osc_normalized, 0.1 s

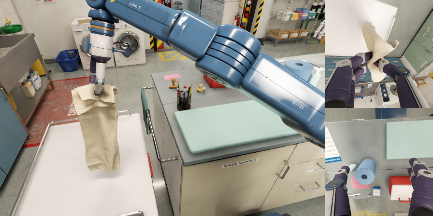R 547 -225 422, 0 0 -100, 0 100 0, 126, tips 0 -75 146, 12 74 147, -12 74 147. L 333 768 413, -27 27 -92, -96 -19 22, 0, tips 0 -4 141, 12 -17 145, -12 -16 146. Camera -136 678 676, 79 -15 -59, -21 -98 -3

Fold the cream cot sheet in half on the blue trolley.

[0.000, 0.000, 0.000, 0.000, 0.000, 0.000, -1.00, 0.000, 0.000, 0.000, 0.000, 0.000, 0.000, 0.000, 0.000, 0.000, -0.008, -0.005, -0.001, -0.023, 0.021, -0.046, 1.00, 0.000, 0.000, 0.000, 0.000, 0.000, 0.000, 0.000, 0.000, 0.000]
